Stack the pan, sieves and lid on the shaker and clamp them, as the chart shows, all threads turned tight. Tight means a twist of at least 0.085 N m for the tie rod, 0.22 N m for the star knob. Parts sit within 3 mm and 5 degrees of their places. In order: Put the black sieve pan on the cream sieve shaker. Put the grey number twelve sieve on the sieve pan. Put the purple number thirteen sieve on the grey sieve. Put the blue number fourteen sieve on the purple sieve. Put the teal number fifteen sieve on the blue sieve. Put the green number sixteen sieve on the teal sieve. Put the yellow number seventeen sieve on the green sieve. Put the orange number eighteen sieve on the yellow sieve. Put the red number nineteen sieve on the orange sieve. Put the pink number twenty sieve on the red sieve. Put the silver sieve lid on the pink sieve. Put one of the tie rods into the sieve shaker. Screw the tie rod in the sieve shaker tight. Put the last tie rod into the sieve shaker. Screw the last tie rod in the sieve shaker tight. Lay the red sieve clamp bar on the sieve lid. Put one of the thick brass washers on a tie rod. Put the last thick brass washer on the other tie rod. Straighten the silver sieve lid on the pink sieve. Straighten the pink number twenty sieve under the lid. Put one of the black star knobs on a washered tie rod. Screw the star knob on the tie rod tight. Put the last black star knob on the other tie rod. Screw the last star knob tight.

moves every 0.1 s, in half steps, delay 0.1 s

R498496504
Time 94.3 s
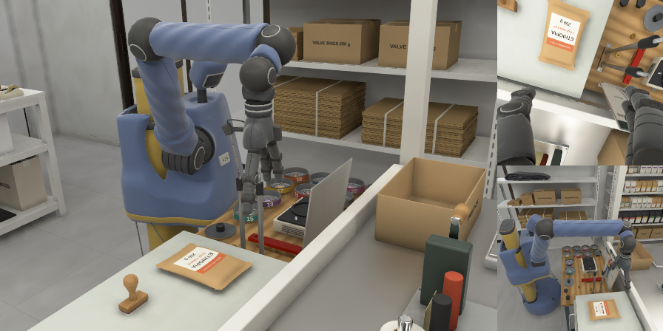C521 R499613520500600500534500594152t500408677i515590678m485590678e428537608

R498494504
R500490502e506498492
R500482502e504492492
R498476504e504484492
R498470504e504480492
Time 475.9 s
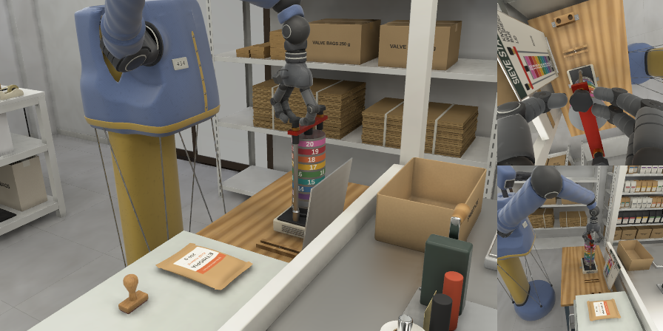C521 R528601611500600500432500574039t500468659i515530660m485530660e427476586

R500496504500404500500e504480516
R500498504500402500500
R500496504500400500500e504480518
R498496504500402500500
R498496506500402500500e506480518
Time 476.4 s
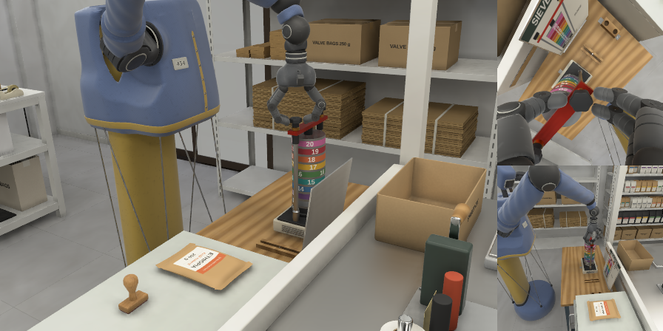C521 R528601611500600500401500490039t500468659i515530660m485530660e428470591

R498496506500402502500
R498496504500400502500e508480520
R498498504502400500500
R498498504502402500500e504478520
R498496502500402500500
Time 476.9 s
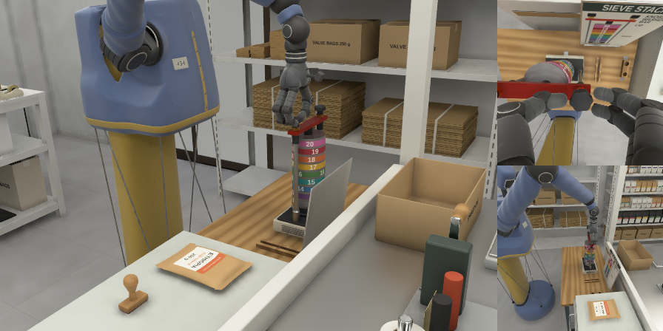C521 R528601612500600500449500414039t500468659i515530660m485530660e429464596

R498496504500400500500
R498496504500420500500t500506500i500495500m500495500
R498498502500454500500
R498498502500480500500i500495500m500495500e500512490
Rt500503500i500495500m500495500
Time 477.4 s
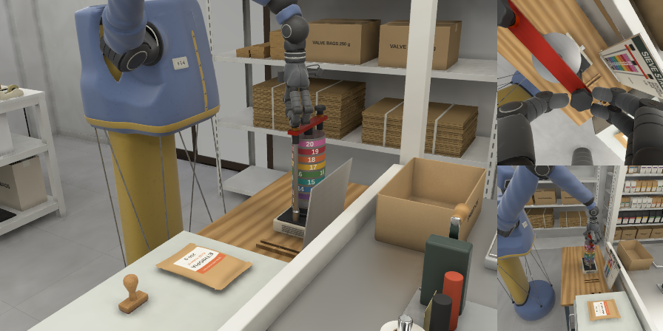C521 R527601612500600500522500402032t500472659i515527660m485527660e430458602

Ri500495500m500495500
Rt500497500i500500501m500495500
R500498504500500500500t500499499i500499499m500499499
Rt500504498i500496498m500497498
Rt500509496i500493496m500494496
R500498506500522500500t500511495i500491496m500491496e496532468
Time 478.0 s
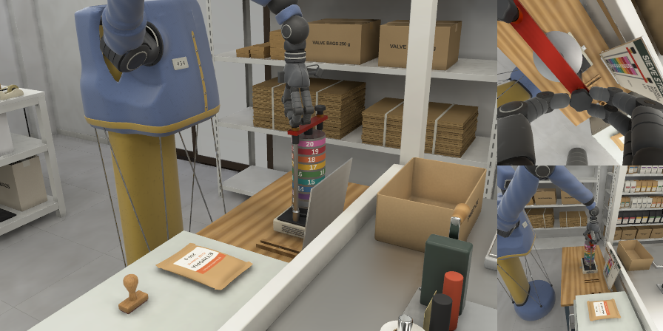C521 R527601612500600500525500403027t500473658i515523660m485522660e430459601

R502496506500560500500t500507496i500493497m500493497e488584420
R502496502500586500500t500508497i500491497m500491497e486600412
R500496502498594500500t500509496i500490496m500490496
R500496504498596500500i500491497
R502496506498596500500i500492497m500492497
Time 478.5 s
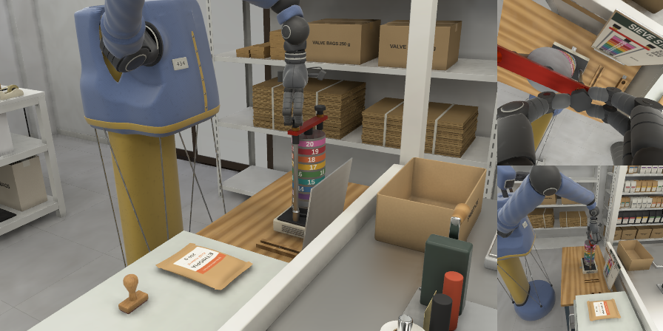C521 R527601612500600500470500405024t500475658i515521659m485520659e428474587

R502496504498596500500
R502496502500596500500e502524484
R500496502500596500500
R500496502498596500500
R500498500498592500500e500522486
